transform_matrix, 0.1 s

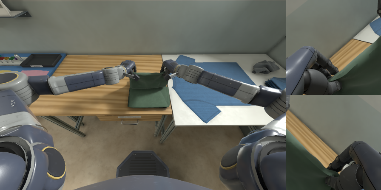R 606 -129 315, 37 20 -91, 85 32 42, 3, tips 14 33 125, 22 51 126, 7 52 127, -13 48 122, -28 49 109. L 603 58 314, 38 -18 -91, -87 27 -41, 3, tips 15 -32 125, 22 -51 126, 2 -49 127, -13 -48 122, -28 -49 110. Base. Head 0 54. Camera 107 0 765, 58 0 -82, 0 -100 0
right matrix: -0.374 0.849 0.374 0.606 0.926 0.320 0.198 -0.129 0.048 0.420 -0.906 0.315; gripper: 0.003; thumb: 0.014 0.033 0.125; index: 0.022 0.051 0.126; middle: 0.007 0.052 0.127; ring: -0.013 0.048 0.122; little: -0.028 0.049 0.109
left matrix: -0.318 -0.869 0.378 0.603 -0.947 0.269 -0.177 0.058 0.052 -0.414 -0.909 0.314; gripper: 0.003; thumb: 0.015 -0.032 0.125; index: 0.022 -0.051 0.126; middle: 0.002 -0.049 0.127; ring: -0.013 -0.048 0.122; little: -0.028 -0.049 0.110
base: 0.000 0.000 0.000
head: -0.001 0.950

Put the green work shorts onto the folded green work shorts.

right matrix: -0.374 0.845 0.383 0.594 0.926 0.320 0.198 -0.129 0.045 0.429 -0.902 0.304; gripper: 0.000; thumb: 0.020 0.071 0.107; index: 0.018 0.029 0.116; middle: 0.005 0.037 0.120; ring: -0.012 0.046 0.122; little: -0.028 0.050 0.109
left matrix: -0.319 -0.862 0.394 0.591 -0.946 0.267 -0.181 0.058 0.051 -0.430 -0.901 0.303; gripper: 0.000; thumb: 0.019 -0.072 0.106; index: 0.019 -0.031 0.116; middle: 0.005 -0.037 0.120; ring: -0.013 -0.047 0.122
